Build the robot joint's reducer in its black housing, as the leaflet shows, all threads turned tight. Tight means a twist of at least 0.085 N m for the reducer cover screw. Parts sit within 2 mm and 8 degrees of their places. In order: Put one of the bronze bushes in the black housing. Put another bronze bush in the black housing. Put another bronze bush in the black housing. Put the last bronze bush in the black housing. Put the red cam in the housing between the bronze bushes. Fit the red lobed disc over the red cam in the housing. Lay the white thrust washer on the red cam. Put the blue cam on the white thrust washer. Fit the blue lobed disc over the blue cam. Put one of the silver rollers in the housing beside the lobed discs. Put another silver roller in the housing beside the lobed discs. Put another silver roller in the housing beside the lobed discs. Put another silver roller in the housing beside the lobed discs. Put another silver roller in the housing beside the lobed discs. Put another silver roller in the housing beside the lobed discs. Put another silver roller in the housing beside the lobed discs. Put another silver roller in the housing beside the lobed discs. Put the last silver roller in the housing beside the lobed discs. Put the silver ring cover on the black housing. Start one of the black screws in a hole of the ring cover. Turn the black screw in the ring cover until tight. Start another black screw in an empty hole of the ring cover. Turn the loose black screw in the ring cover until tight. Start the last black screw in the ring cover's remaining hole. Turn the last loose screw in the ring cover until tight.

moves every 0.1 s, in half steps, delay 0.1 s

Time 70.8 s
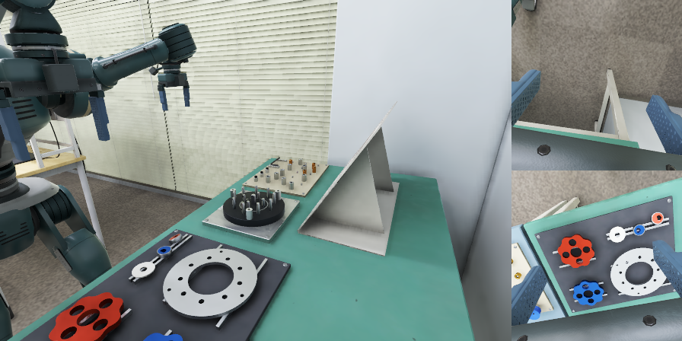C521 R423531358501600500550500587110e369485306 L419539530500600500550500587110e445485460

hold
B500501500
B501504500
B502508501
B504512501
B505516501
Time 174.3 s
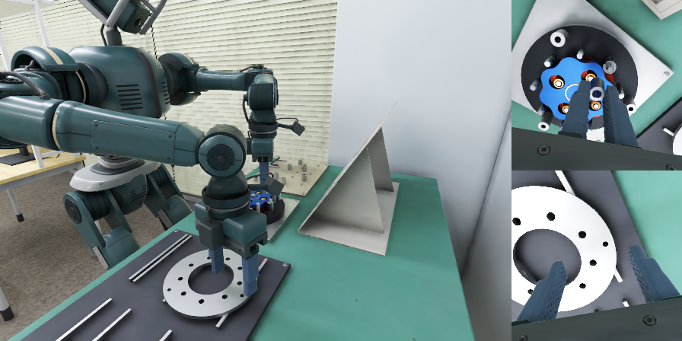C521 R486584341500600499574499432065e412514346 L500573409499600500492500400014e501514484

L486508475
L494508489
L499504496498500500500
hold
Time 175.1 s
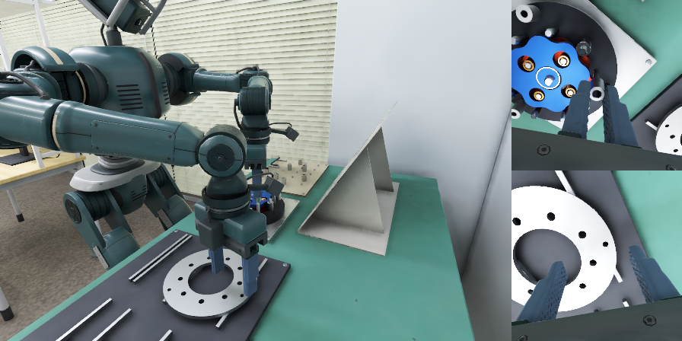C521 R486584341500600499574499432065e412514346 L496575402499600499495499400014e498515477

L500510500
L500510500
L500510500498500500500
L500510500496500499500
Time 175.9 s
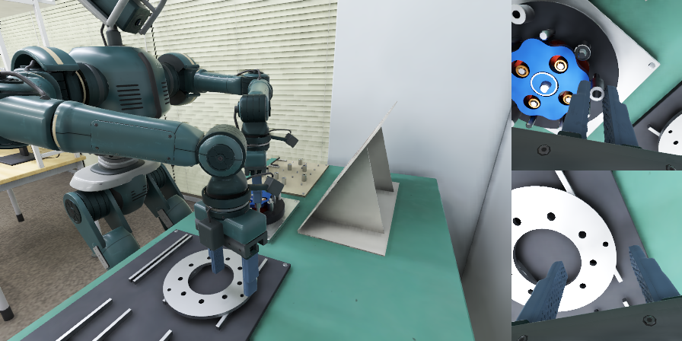C521 R486584341500600499574499432065e412514346 L496579402500600498495498400014e498517478

L500512498
L500512498
L500512498
L500512498
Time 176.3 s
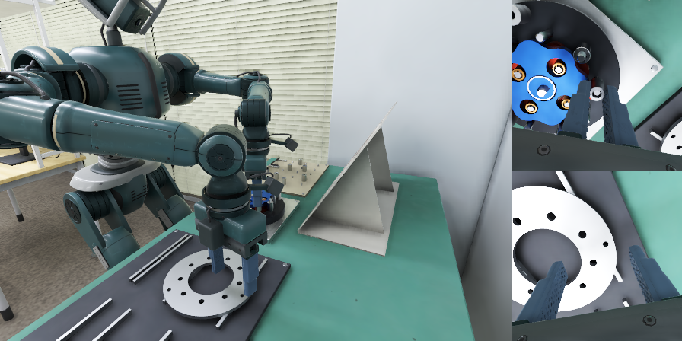C521 R486584341500600499574499432065e412514346 L496581402500600498495498400014e498518478

hold
hold
hold
L500500498498500500510
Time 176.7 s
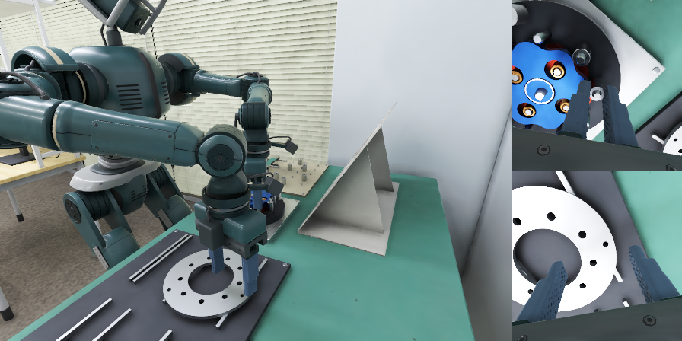C521 R486584341500600499574499432065e412514346 L496583402500600498495498400014e498519478

L500500498498500500507
hold
hold
L500492502
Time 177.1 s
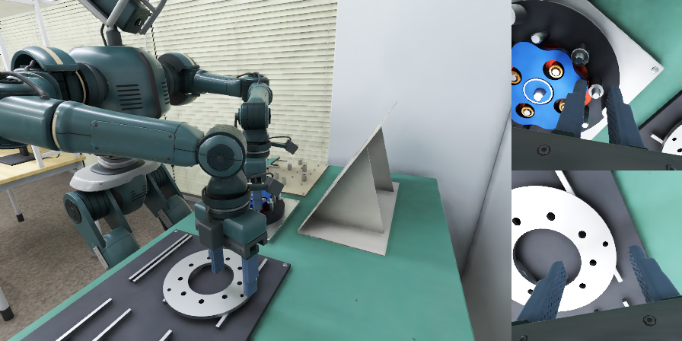C521 R486584341500600499574499432065e412514346 L496583402500600497495497400021e498519478

L500482502
L507474517500502500500
L518470546502506500500
L529476576502512500500
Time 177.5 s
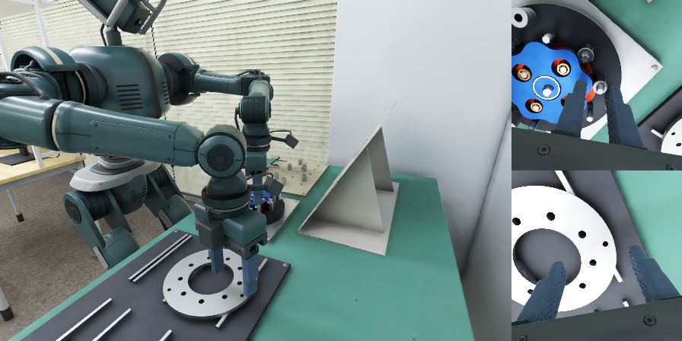C521 R486584341500600499574499432065e412514346 L497579404500600497493497400021e499517480

L537488594502520500500
L539498602502526500500
L540500606502528500500
L540500606502526500503
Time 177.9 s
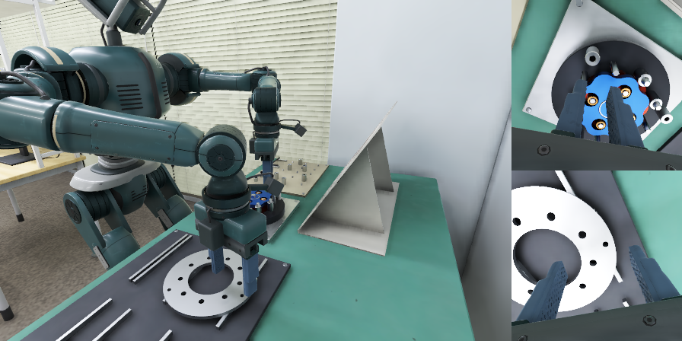C521 R486584341500600499574499432065e412514346 L504576421500600498481498402021e506515497

L539500604502526500500
L539502604502526500500
L540502606504526501500
L536514596504520501500
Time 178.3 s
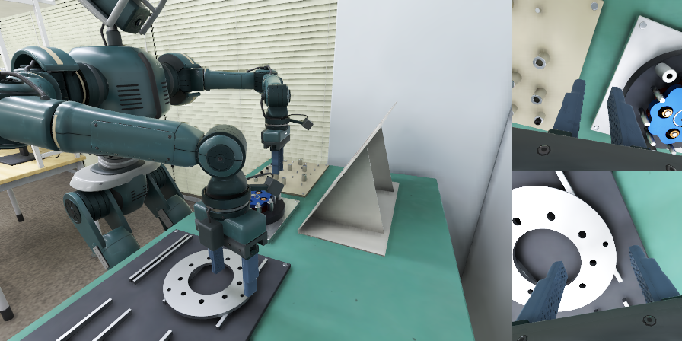C521 R486584341500600499574499432065e412514346 L513576446500600498460498408024e508515519

L528530572502512502500
L518542546
L508536522500502500500
L503524509
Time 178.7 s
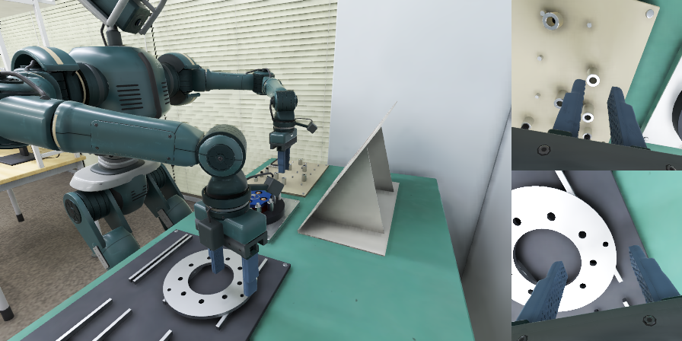C521 R486584341500600499574499432065e412514346 L519583459499600499453499412024e506516532

L500510500
L500504500
hold
hold
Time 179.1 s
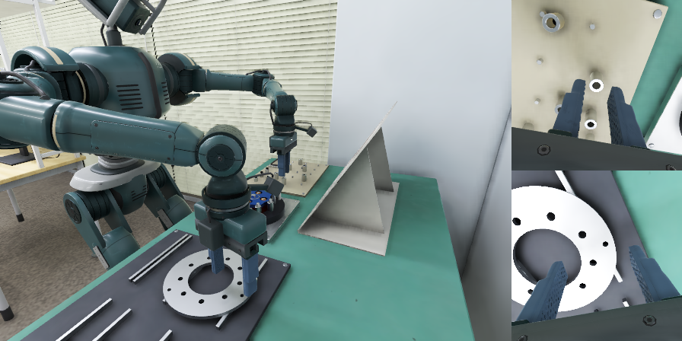C521 R486584341500600499574499432065e412514346 L519585460499600499453499412024e506518533

L500508500
L500518500
L500522500
L500518500
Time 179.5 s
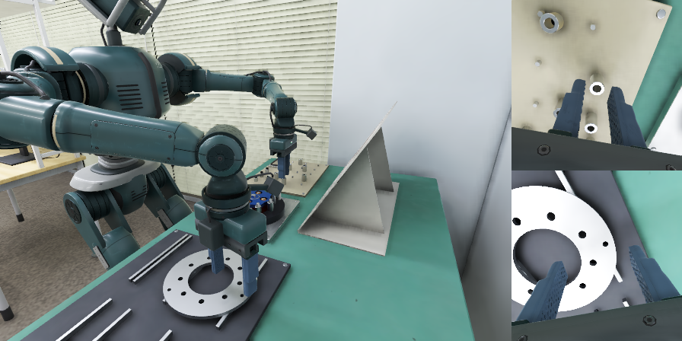C521 R486584341500600499574499432065e412514346 L519587460499600499453499412024e506519533

L500512500
hold
L500502500
L500500500500500500483
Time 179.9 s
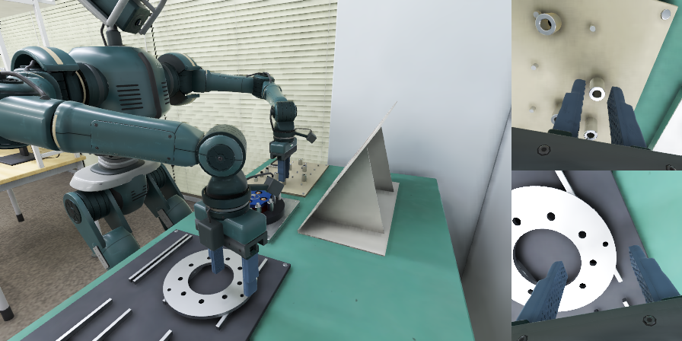C521 R486584341500600499574499432065e412514346 L519589460499600499453499412024e506520532

hold
hold
hold
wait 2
L500478500
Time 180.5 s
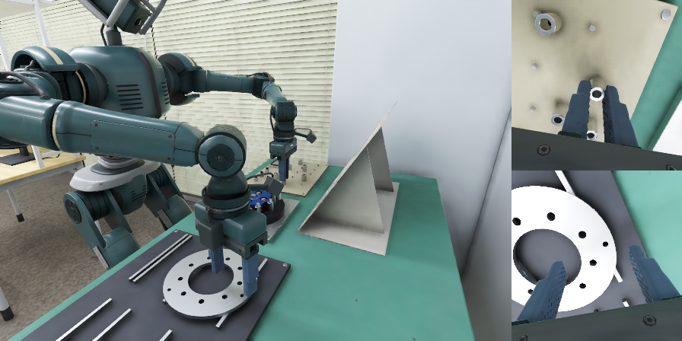C521 R486584341500600499574499432065e412514346 L519589460499600499453499412014e506520532

L498452498e502474500
L491426482e506462491
L480420464
L463444435
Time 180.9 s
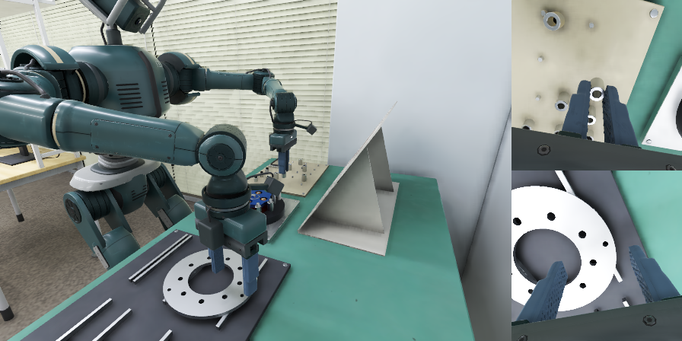C521 R486584341500600499574499432065e412514346 L518583459499600499453499412014e506515532

L452474413
L444496401
L443500397
L444502399
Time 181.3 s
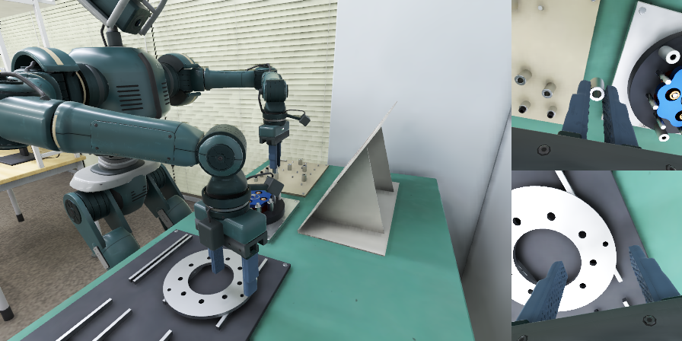C521 R486584341500600499574499432065e412515346 L509573442499600500453499412014e508513517

L444500399
L444500399
L444498399
L449500410
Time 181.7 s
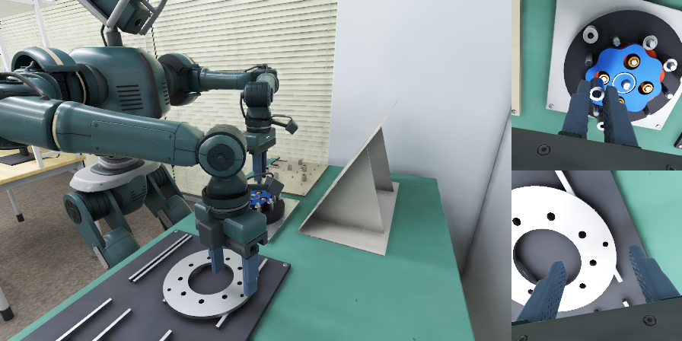C521 R486584341500600499574499432065e412515346 L497573421499600500453500412014e506514496

L458500426
L471506446
L483508469
L492508486
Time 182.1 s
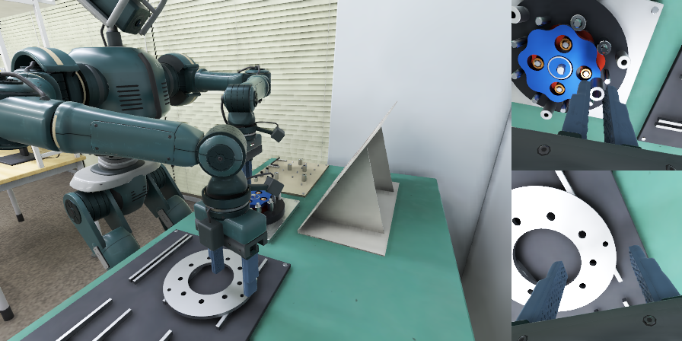C521 R486584341500600499574499432065e412515346 L488574405499600500453499412014e499515480

hold
hold
hold
L502502500
L502504500500500498500
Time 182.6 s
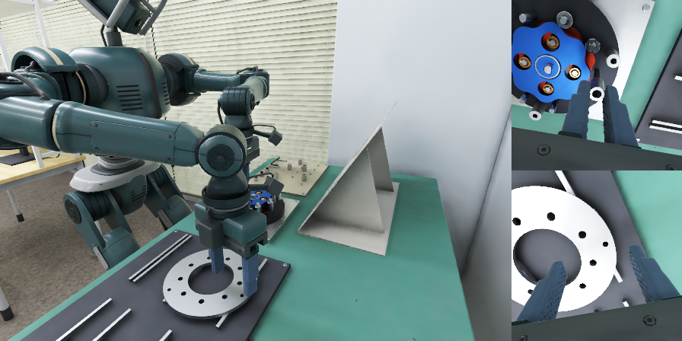C521 R486584341500600499574499432065e412515346 L487575403499600499453499412014e498515478

L502508500
L500510500
L500512500500500502500
L498510500495500503500
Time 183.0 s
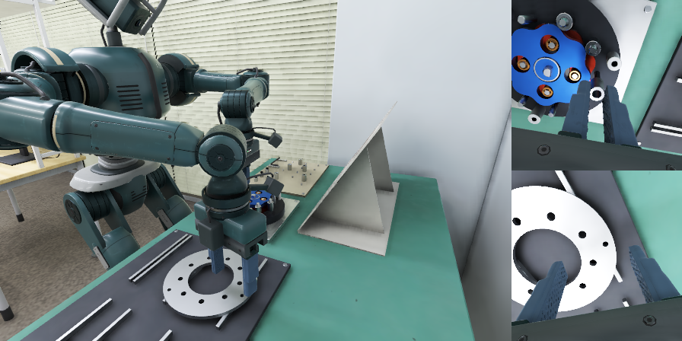C521 R486584341500600499574499432065e412515346 L487576404500600500453500412014e498516478

L500510500
L500510500
L500512500
L500512500
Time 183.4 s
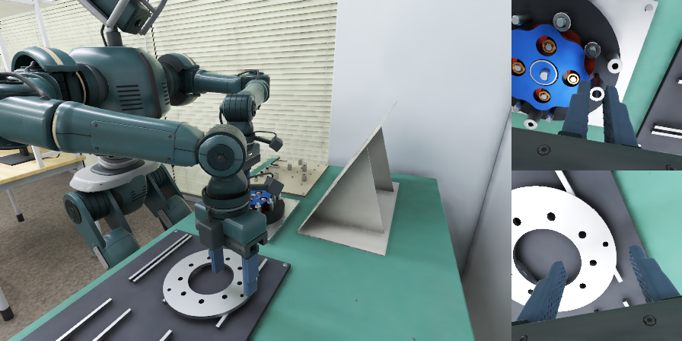C521 R486584341500600499574499432065e412515346 L487579404498600498453497412014e499517479

L500512500
L500512500
L500512500
L500510500
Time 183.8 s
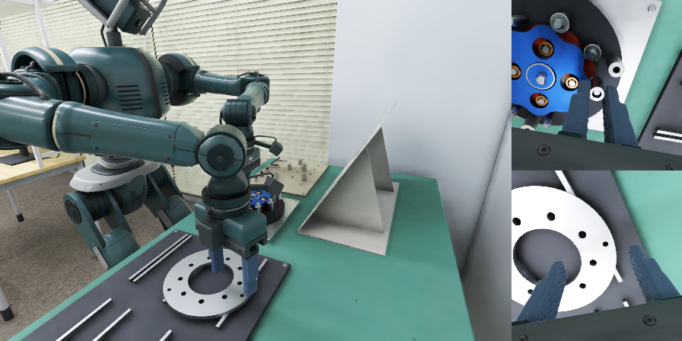C521 R486584341500600499574499432065e412515346 L487581404498600498453497412014e499519479

L500508500
hold
hold
hold
L500500500500500500510
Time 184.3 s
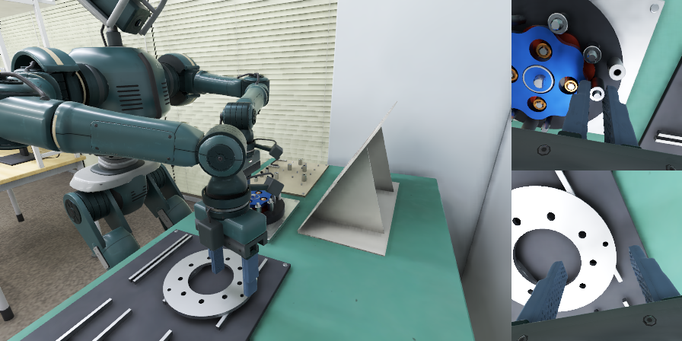C521 R486584341500600499574499432065e412515346 L487583404498600498453497412014e498520479

L500500500500500500507
hold
hold
L500494500
L500482500
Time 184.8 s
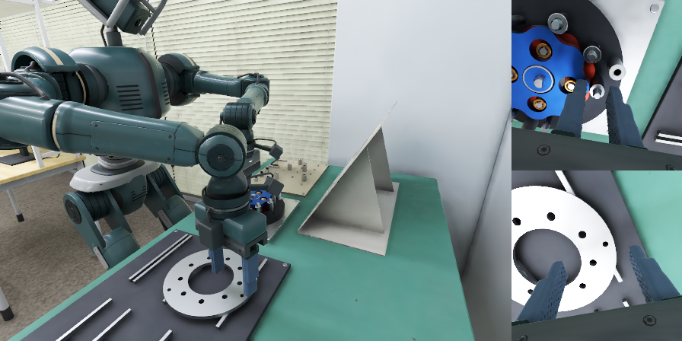C521 R486584341500600499574499432065e412515346 L487583404498600498453497412021e498520479

L505472517
L516470549
L524478581
L529488600
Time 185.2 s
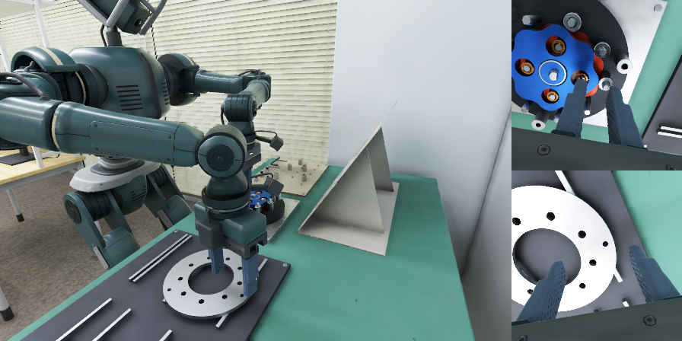C521 R486584341500600499574499432065e412515346 L488579406499600498453497412021e501517483

L532496609502500500503
L533500611e522490607
L535502614e514488608
L535502612504500501500
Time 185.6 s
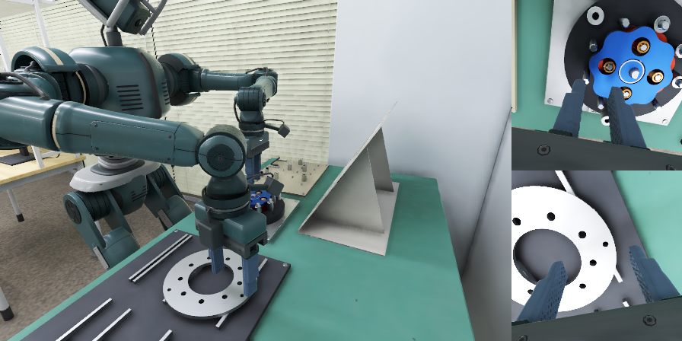C521 R486584341500600499574499432065e412514346 L495576429499600498453497412024e507515505

L533502611
L533500611
L529510600502500498500
L524530581
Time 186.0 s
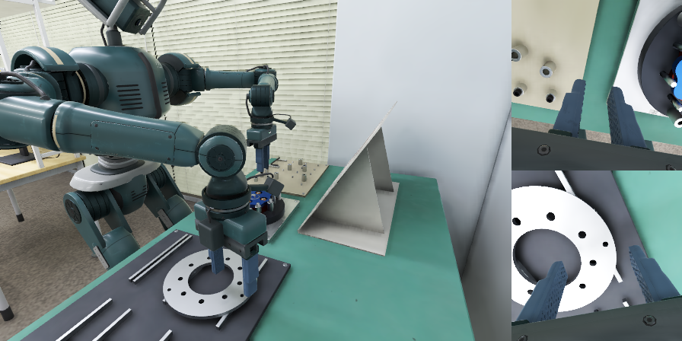C521 R486584341500600499574499432065e412514346 L502576453499600499453498412024e507514528

L515542553
L508538526
L503524507
L502512502
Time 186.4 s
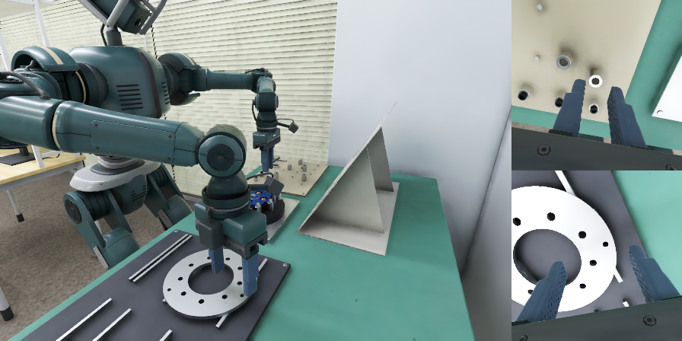C521 R486584341500600499574499432065e412514346 L506582465500600500453499412024e504516539

hold
L500500500
hold
hold
L500510500
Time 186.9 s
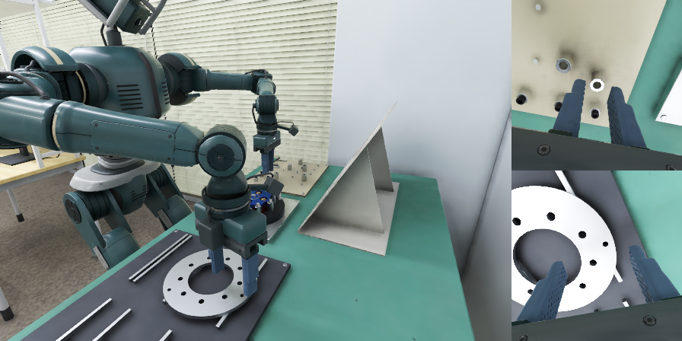C521 R486584341500600499574499432065e412514346 L506585465500600500453500412024e504517539

L500518500
L500522500
L500520500
L500514500
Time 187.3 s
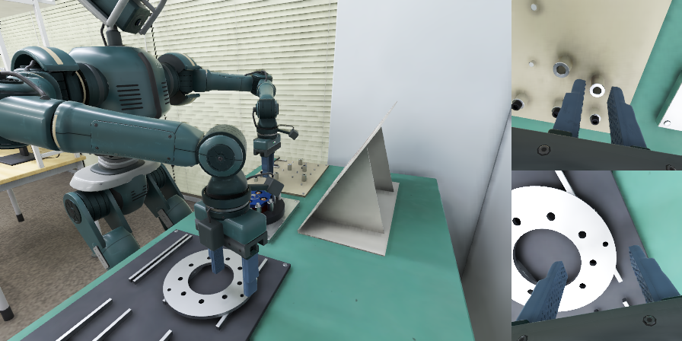C521 R486584341500600499574499432065e412514346 L506588465500600500453500412024e504518539

hold
hold
L500500500500500500483
hold
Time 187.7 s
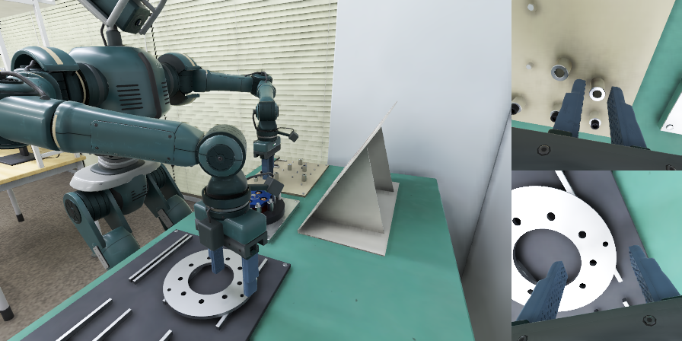C521 R486584341500600499574499432065e412514346 L506589465500600500453500412024e504519539

hold
hold
hold
hold
L500480500
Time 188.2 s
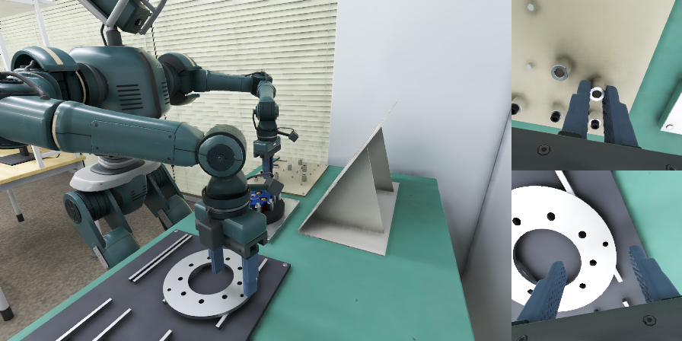C521 R486584341500600499574499432065e412514346 L506589465500600500453500412014e504519539

L498456498
L495430485e505466493
L485420469e510460475
L472440438
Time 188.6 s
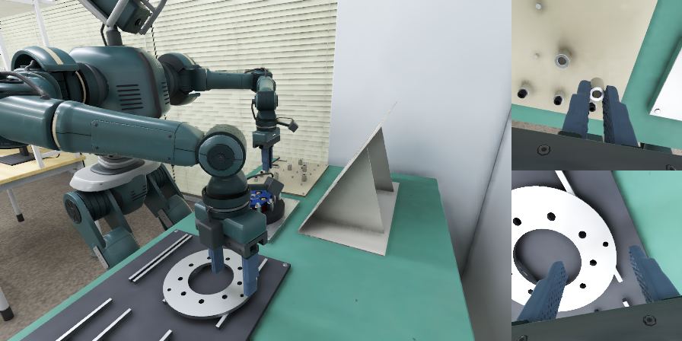C521 R486584341500600499574499432065e412514346 L505579463500600499453499412014e504516539

L460472414
L456494401
L455498399
L453500398
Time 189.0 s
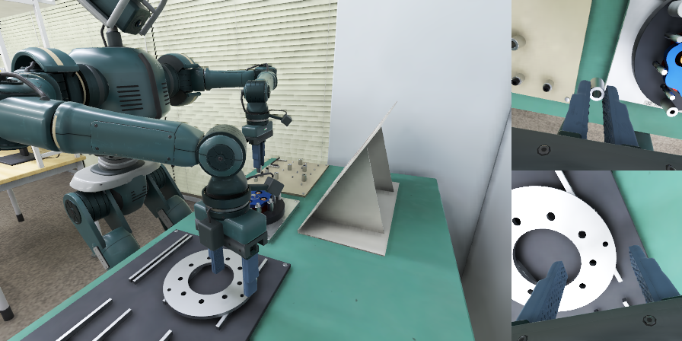C521 R486584341500600499574499432065e412515345 L498573448500600500453500412014e508512522

L454500401
L454502401
L456500403
L460500414
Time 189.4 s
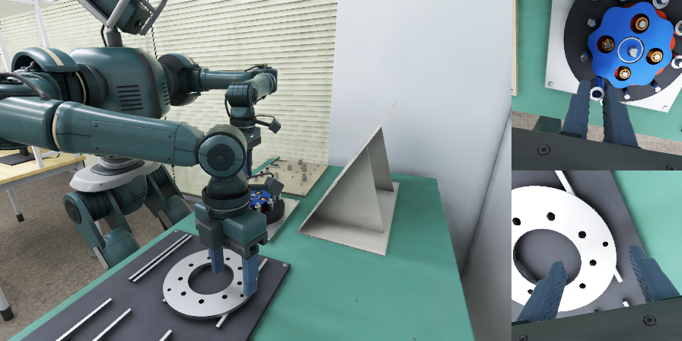C521 R486584341500600499574499432065e412515346 L487573425499600500453500412014e507513500

L468500427
L478506450
L487508469
L494508489
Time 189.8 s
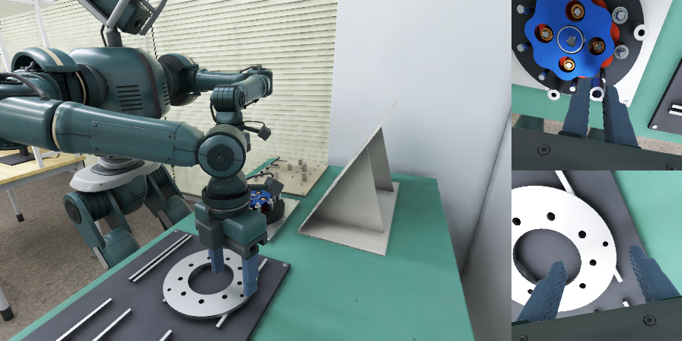C521 R486584341500600499574499432065e412515346 L481574411499600500453500412014e502514484

L498502498
L500500500
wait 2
L502502500
L502506500
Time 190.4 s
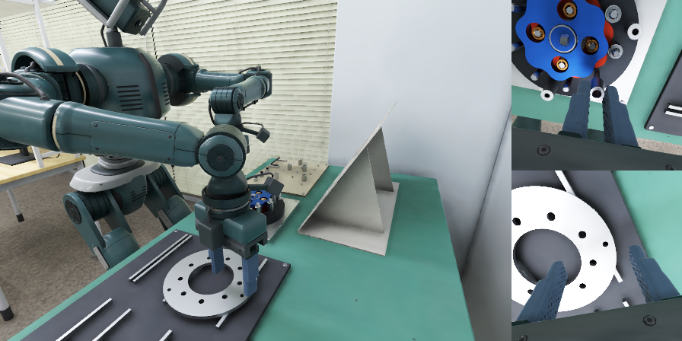C521 R486584341500600499574499432065e412515346 L481575410499600500453500412014e501515483

L502510500
L500512500
L498512500498500502500
L498510500497500504500
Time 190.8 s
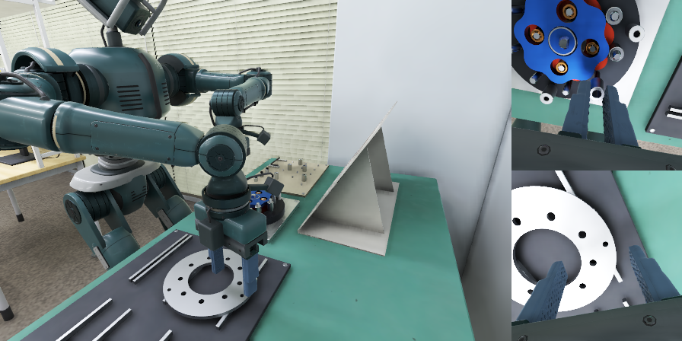C521 R486584341500600499574499432065e412515345 L481576410499600500453500412014e501516483

L500510500
L500510500
L500512500
L500512500
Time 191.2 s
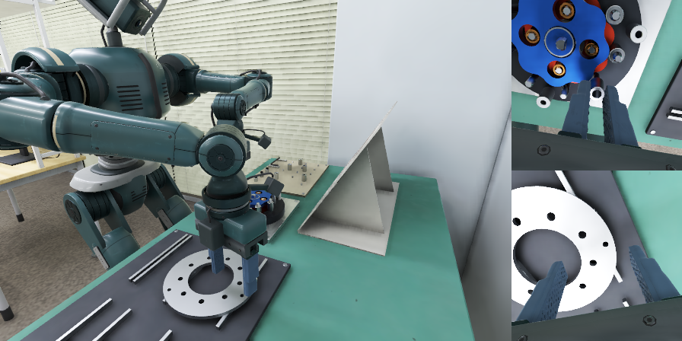C521 R486584341500600499574499432065e412515346 L481579410498600499453498412014e501517484

L500512500
L500512500
L500512500
L500510500
